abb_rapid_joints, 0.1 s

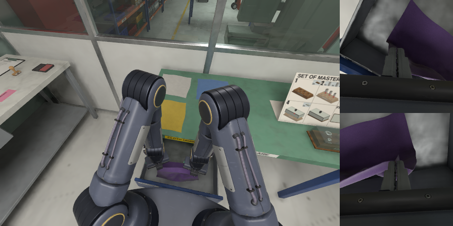R joints -40 63 -21 125 26 3 11, 312 -65 802, 1 1 -100, -14 -99 -1, 2. L joints -30 59 -21 130 32 -2 16, 307 123 805, 1 0 -100, 50 -87 0, 2. Torso joints 577. Base. Head 10 50. Camera 49 14 1587, 63 11 -77, 17 -98 0
T_ROB_R: MoveAbsJ [-40.3,63.5,-20.9,125.0,25.9,2.8,11.3], vmax, fine, tool0;
T_ROB_R: g_MoveTo 2.3;
T_ROB_L: MoveAbsJ [-29.7,59.2,-21.2,130.1,31.7,-1.9,15.9], vmax, fine, tool0;
T_ROB_L: g_MoveTo 1.7;
Set_torso [577.2];
Set_base [0.0,0.0,0.0];
Set_head [10.0,50.0];

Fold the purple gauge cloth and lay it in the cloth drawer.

T_ROB_R: MoveAbsJ [-41.6,62.5,-19.9,128.2,26.6,0.8,12.1], vmax, fine, tool0;
T_ROB_R: g_MoveTo 0.0;
T_ROB_L: MoveAbsJ [-29.9,57.9,-19.9,133.5,32.0,-4.3,16.4], vmax, fine, tool0;
T_ROB_L: g_MoveTo 0.0;
Set_base [0.0,-0.1,0.0];
